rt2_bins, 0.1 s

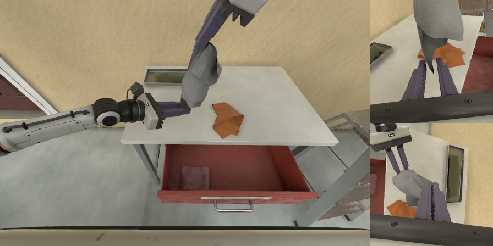R 515 -40 1182, 45 34 -83, 89 -9 44, 3. L 516 1 944, 45 -80 -40, -87 -49 0, 22. Base. Head 0 52. Camera 145 0 1328, 62 0 -79, 0 -100 0

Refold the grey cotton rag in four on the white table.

0 128 128 128 128 128 128 244 128 128 128 128 128 128 226 128 128 128 128 128
